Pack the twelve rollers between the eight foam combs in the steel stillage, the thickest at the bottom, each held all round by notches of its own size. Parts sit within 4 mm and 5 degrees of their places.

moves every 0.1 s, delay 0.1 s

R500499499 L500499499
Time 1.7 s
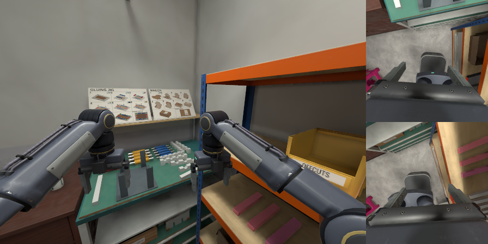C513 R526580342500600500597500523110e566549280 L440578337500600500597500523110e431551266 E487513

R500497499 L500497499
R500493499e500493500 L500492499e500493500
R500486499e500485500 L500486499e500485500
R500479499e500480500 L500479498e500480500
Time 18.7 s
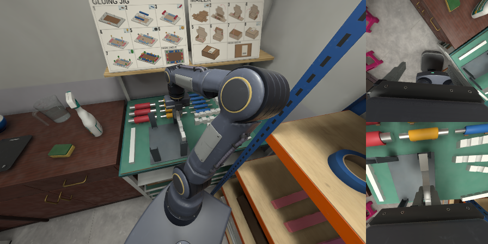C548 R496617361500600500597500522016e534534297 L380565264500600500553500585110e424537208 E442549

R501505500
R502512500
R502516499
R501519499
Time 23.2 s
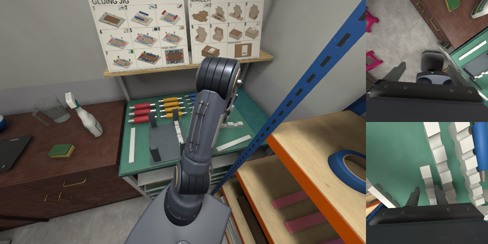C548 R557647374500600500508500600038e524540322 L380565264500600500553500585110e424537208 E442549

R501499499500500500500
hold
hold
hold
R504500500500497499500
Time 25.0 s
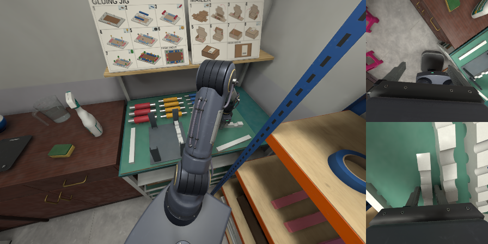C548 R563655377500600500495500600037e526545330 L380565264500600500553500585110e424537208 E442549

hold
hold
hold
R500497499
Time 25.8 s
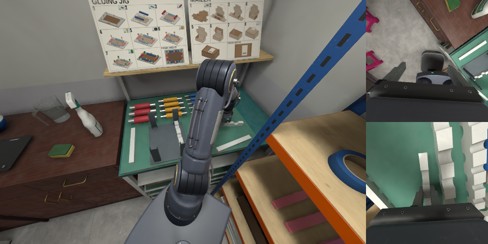C548 R562647376500600500496500600016e525542325 L380565264500600500553500585110e424537208 E442549

R479459493501509501500
R467463491501514502500
R460469490501518502500
R459477489501519502500
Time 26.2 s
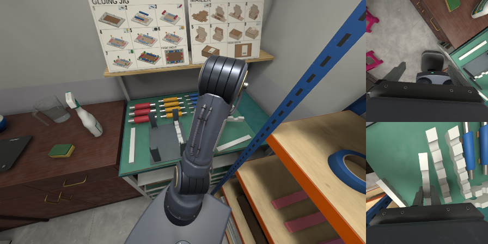C548 R552633374499600501511499599016e526535309 L380565264500600500553500585110e424537208 E442549

R456480488501519502500
R457483489501519502500
R457484489501519502500
R456485489500519502500
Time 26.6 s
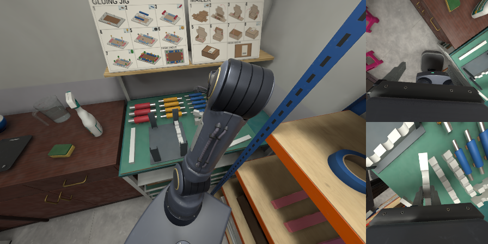C548 R533625370497600504538498592016e530533295 L380565264500600500553500585110e424537208 E442549

R456485489500519502500
R455486488500520502500
R454487488500519502500
R452489488499519502500
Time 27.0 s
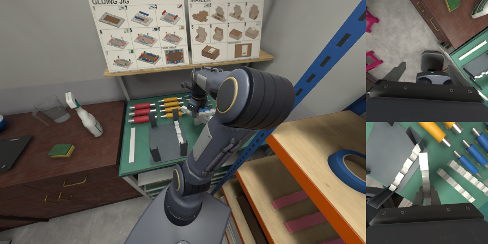C548 R514619365497600505562498578016e532533290 L380565264500600500553500585110e424537208 E442549

R451491488498519501500
R450492487497519500500
R449493487498519500500
R449495487498520500500
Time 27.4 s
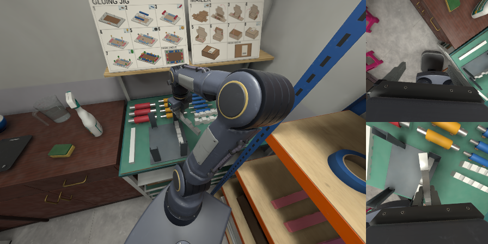C548 R493615360498600503581500558016e531534294 L380565264500600500553500585110e424537208 E442549

R449497488498519500500
R450498488498519500500
R454499488498517500500
R461501489499515500500
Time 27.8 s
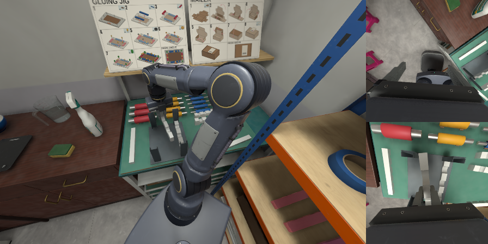C548 R471614355499600501594500534016e528535306 L380565264500600500553500585110e424537208 E442549

R475505493499510500500
R488507496
R497505499500501500500
R500502499
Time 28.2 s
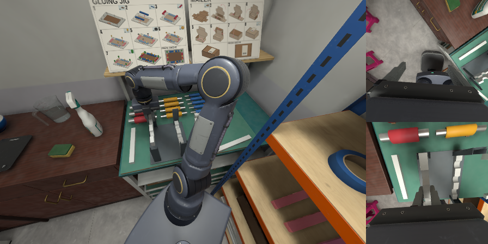C548 R462617353500600500597500522016e525536312 L380565264500600500553500585110e424537208 E442549

hold
hold
hold
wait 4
R502506499
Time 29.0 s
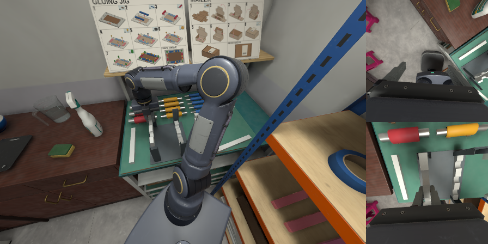C548 R462617353500600500597500522016e525536312 L380565264500600500553500585110e424537208 E442549

R502513499
R501517499
R501519499
R501526499
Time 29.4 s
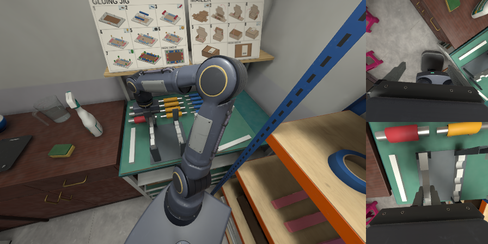C548 R462623353500600500597500522016e524536314 L380565264500600500553500585110e424537208 E442549

R501534499
R500540499
R500542500e491509523
R501540499e491511524
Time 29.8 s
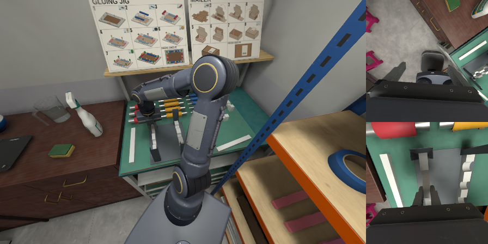C548 R462638353500600500597500522016e520539322 L380565264500600500553500585110e424537208 E442549

R501536499
R500527499
R500518499501501501519
R501508499
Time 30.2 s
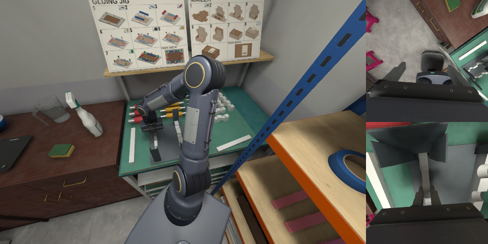C548 R462652353500600500597500522016e516543329 L380564264500600500553500585110e424537208 E442549

R501502499500500500500
hold
hold
hold
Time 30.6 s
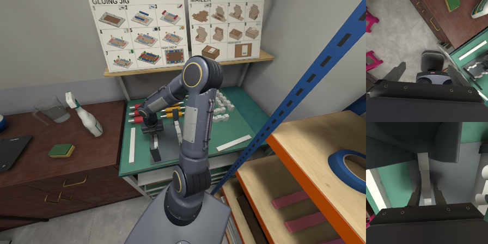C548 R462653353500600500598500522035e516543329 L380564264500600500553500585110e424537208 E442549

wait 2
R500490499
R500482499
R500479499
R499480500501502500500
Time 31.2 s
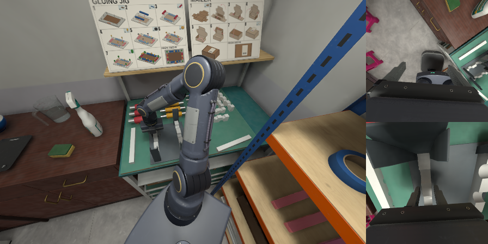C548 R462649353500600500598500522035e518541326 L380564264500600500553500585110e424537208 E442549

R496484502501506499500
R492488505502511499521
R489491507503515498500
R488492508503517498500
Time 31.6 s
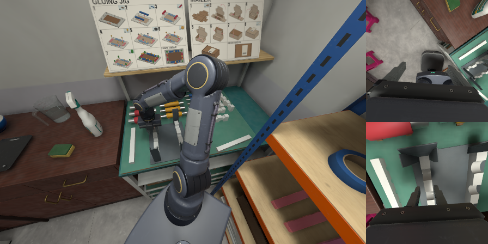C548 R459643355501600502599499510035e517541325 L380565264500600500553500585110e424537208 E442549

R488493509503518498500
R488495509503518498500
R488496510502518499500
R488498511502518499500
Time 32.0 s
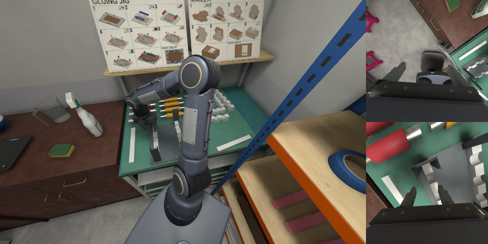C548 R454640359506600505599495484056e512542329 L380564264500600500553500585110e424537208 E442549

R489498512502518499500
R489499511502518499500
R489500512502518499500
R489500512502518499500e486510512
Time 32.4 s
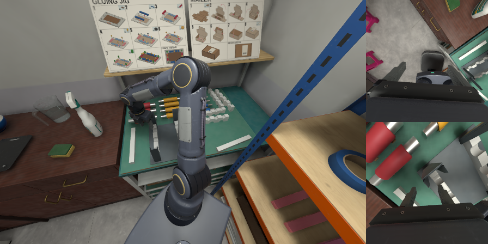C548 R449640364509599506590495457056e506545333 L380564264500600500553500585110e424537208 E442549

R489500513502518499500
R490500513502518499500
R490500515502519499500
R490500515502518499500
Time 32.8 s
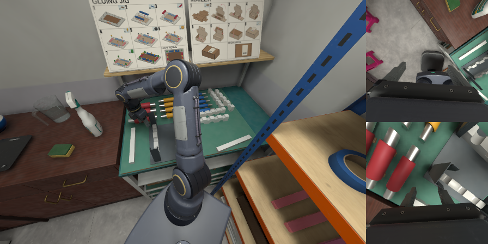C548 R444640370512599505575494434056e500549337 L380564264500600500553500585110e424537208 E442549

R491501516502518499500
R492501516502517499500
R493502516503517499500
R494502516503516499500
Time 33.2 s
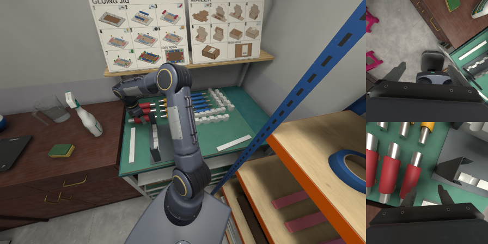C548 R440641377515599504555495417056e494553340 L381564264500600500553500585110e425537208 E442549

R495502512502512499500
R497501508501508500500
R499500503501504500500
hold
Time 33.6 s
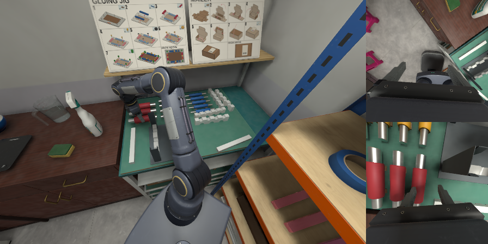C548 R438642382517598504541497409056e490555341 L381564264500600500553500585110e425537207 E442549

hold
hold
R500500502501502501500
R499502506501505501500
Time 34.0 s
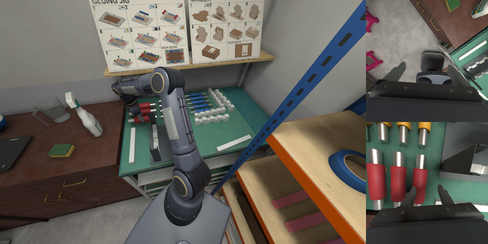C548 R438642383517598504539498408056e490555341 L381564264500600500553500585110e425537208 E442549

R498505509501509500500
R497508510502511500500
R497510510502510501500
R498511508501508501500
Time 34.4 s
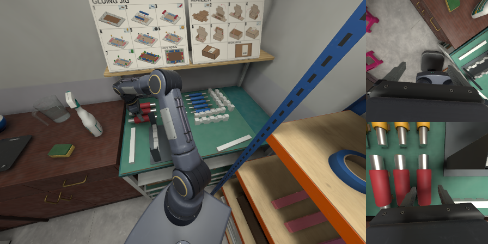C548 R437645387517599504526500403056e487558343 L381564264500600500553500585110e425537207 E442549

R500513504501505500500
R501515501e498507506
R501514499
R501512499
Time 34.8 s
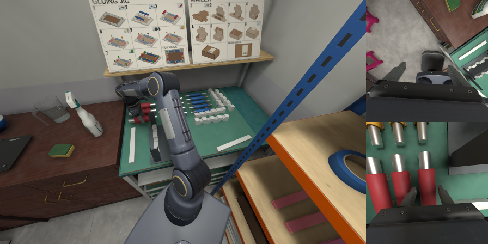C548 R437653388517598504522500402056e486562346 L381565264500600500553500585110e425537207 E442549

R500506499
hold
hold
R501499499500500500476
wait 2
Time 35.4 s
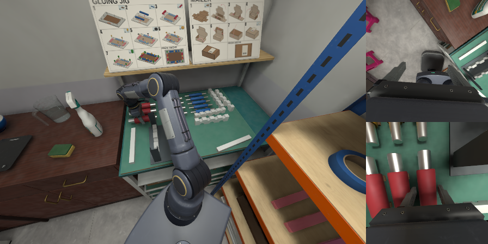C548 R437654388517598504522500402056e486562346 L381565264500600500553500585110e425537207 E442549

R500499499
hold
hold
R500494499
R500485499
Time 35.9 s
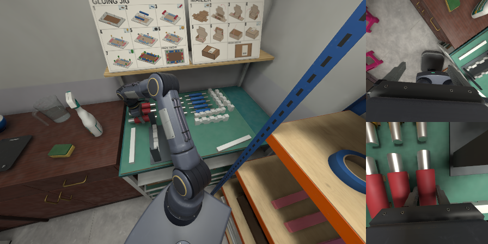C548 R437654388517598504522500402043e485562346 L381565264500600500553500585110e425537207 E442549

R502471497
R506456493
R510448490
R514446487499501499500
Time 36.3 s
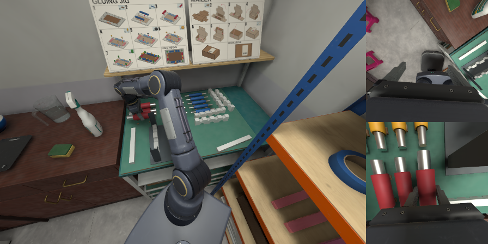C548 R438640387517599504522501402043e490555341 L381564264500600500553500585110e425537207 E442549

R520448484
R526453481e527480482
R533462477e535478478
R540476473501499501500
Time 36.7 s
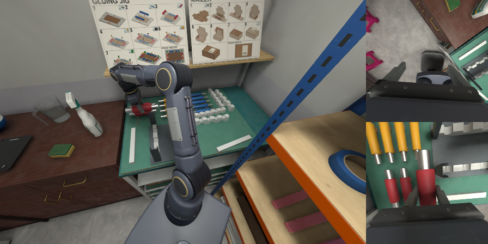C548 R447619380517598503521500402043e502545332 L381564264500600500553500585110e425537207 E442549

R544490470502498501500
R545502470502499502500
R541517475 L500500499
R535531483499500500500
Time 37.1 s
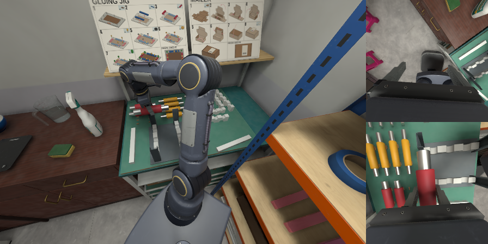C548 R465618368515599506523503403043e518538318 L380565264500600500553500585110e424537208 E442549

R528541492
R520542500499500499500
R514538502499501499500
R506525501
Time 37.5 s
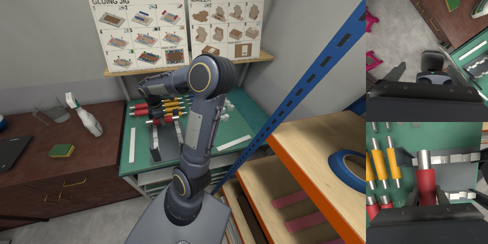C548 R476635366516599504523501403043e518538320 L380565264500600500553500585110e424537208 E442549

R502514500500500499500
R501505499
hold
hold
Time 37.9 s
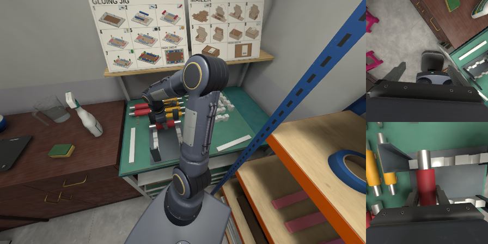C548 R477641366517598504522500402043e517539322 L380565264500600500553500585110e424537208 E442549

hold
hold
R500504499
R499510498
R500515498
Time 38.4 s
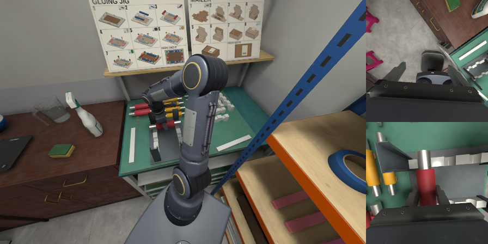C548 R477644366517598504522500403043e516540323 L380565264500600500553500585110e424537208 E442549

R500516499
R501513499
R501510499500500501511
R500505499
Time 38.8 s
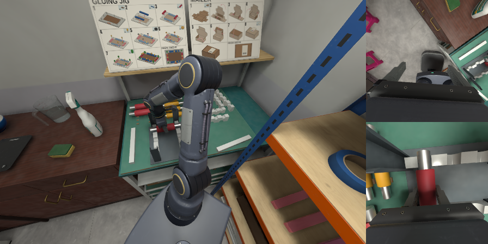C548 R477650366517599504522500403043e514541326 L380565264500600500553500585110e424537208 E442549

hold
hold
R501499499
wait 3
R500491499
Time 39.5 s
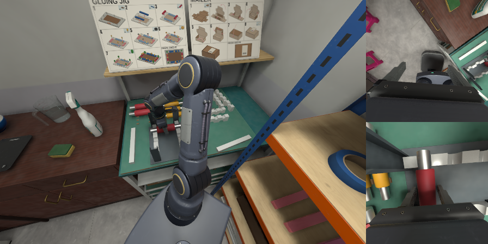C548 R477650366516599504522500402054e513541326 L380565264500600500553500585110e424537208 E442549

R500483499
R501477499
R500476499
R497475502
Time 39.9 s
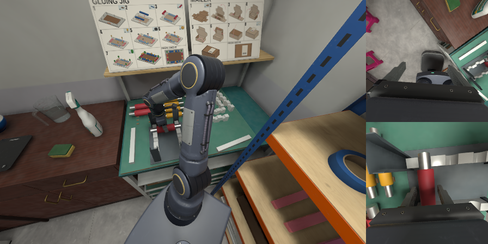C548 R477643366516599504522500402054e516539322 L380565264500600500553500585110e424537208 E442549

R492474505499500500500
R485468510498500501500
R480463515498500502500
R475462520498500502500
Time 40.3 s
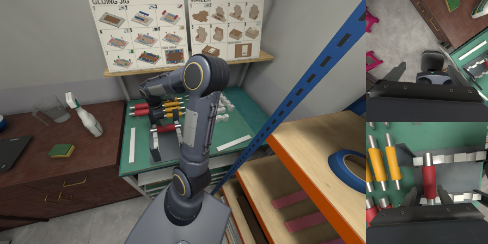C548 R472631370515599502522499403054e516539322 L380565264500600500553500585110e424537208 E442549

R472466523499500502500
R469475528501501502500e481512521
R468488531503501502500e478514524
R468504531506501501500e475515523
